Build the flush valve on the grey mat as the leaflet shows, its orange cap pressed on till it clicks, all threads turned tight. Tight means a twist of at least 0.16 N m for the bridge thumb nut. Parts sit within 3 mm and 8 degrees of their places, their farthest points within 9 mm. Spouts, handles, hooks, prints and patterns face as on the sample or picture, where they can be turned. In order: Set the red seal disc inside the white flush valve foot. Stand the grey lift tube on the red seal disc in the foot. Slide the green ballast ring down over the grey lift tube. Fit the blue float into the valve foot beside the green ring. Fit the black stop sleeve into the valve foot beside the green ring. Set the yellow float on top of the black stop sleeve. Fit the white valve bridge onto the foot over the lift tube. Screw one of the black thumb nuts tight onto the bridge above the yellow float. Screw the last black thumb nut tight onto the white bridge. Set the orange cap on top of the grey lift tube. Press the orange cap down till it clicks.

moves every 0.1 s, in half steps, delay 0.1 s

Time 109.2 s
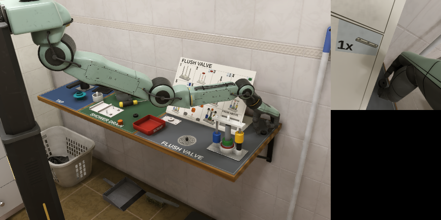C528 R601694561500600500598500522020t519529649i520584650m508552589r487548580e488629536

Rt500504500i501496500
Rt500505500i501495500
Rt500505500
Rt500505500i500495500
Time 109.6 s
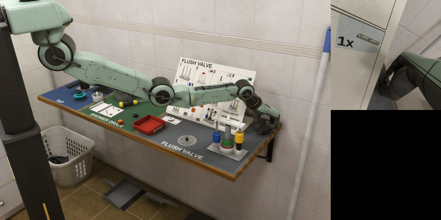C528 R601694561500600500598500522013t520534649i521580650m508552589r487548580e488629536

Rt500501500i500499500
Rt500504499i500496499m500500499r500500499
Rt501507498i501492498m500500497r500500497
Rt501510497i502489497m500500496r500500496
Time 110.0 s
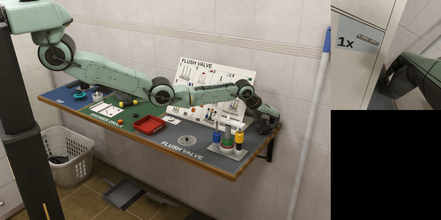C528 R601694561500600500598500522011t520536649i520579650m508552589r487548579e488629536

R500498500m500500496
R498486500t500510497i501489497m500500496r500500497e498488500
R500472502m500500496r500500497e498472500
R500462500m500500496r500500497e500462500
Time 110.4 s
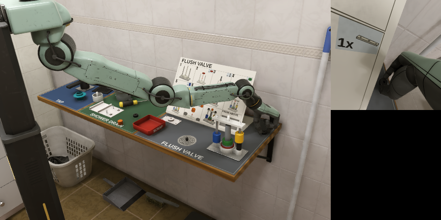C528 R601693561500600500598500522009t520537648i521578650m508553584r487548575e488628536

R498456500m500500496r500501497e500462500
R500450500m500500496r500501497e498462500
R500456500e500462500
R500464500m500501497r500501497e500462500
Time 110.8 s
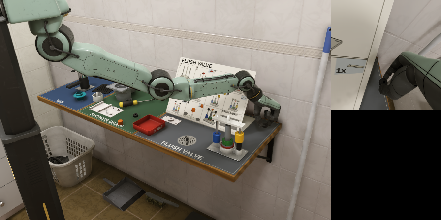C528 R601683561500600500598500522009t520537648i520578650m508553579r487549571e488620536

R500464500e500462500
R500464500e500462500
R500460500r500502499e500462500
R500462500e500462500
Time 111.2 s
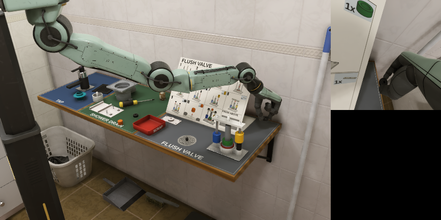C528 R601675561500600500598500522009t520537648i520578650m508554576r487550568e488611536

R500464500e500462500
R500462500e500464500
R500464500e500464500
R500464500e500464500
